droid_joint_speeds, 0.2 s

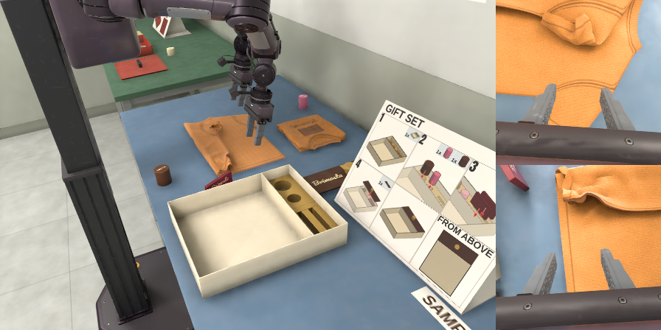R joints 81 26 -119 85 -64 7 150, 408 -143 92, -26 1 -97, 1 100 0, 56. L joints 82 19 -120 69 -67 15 144, 469 148 98, -26 1 -96, -3 100 2, 56. Torso joints 900. Base. Camera 3 -1191 706, 28 79 -54, 92 -39 -9

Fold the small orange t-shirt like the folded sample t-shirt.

[0.00, -0.04, -0.02, -0.01, -0.01, 0.00, -0.10, 0.49, 0.01, 0.02, -0.02, 0.07, 0.04, -0.04, -0.08, 0.49, 0.000, 0.000, 0.000, 0.00]
